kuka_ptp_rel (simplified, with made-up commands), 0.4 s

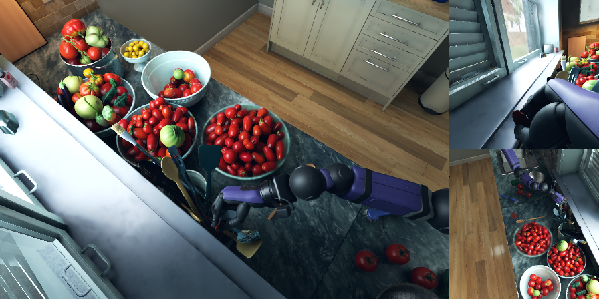R joints -22 35 67 -29 -36 63, 619 423 297, 2 76 -64, 98 10 15, 2, tips 14 38 121, 22 56 121, 6 54 122, -8 28 64, -17 31 56. Torso joints 602. Base. Camera 505 528 929, 33 -38 -86, -78 -63 -1

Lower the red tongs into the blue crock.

PTP_REL {A1 -1.22, A2 -1.19, A3 -2.57, A4 4.40, A5 2.44, A6 -4.22}
GRIP(0.0)
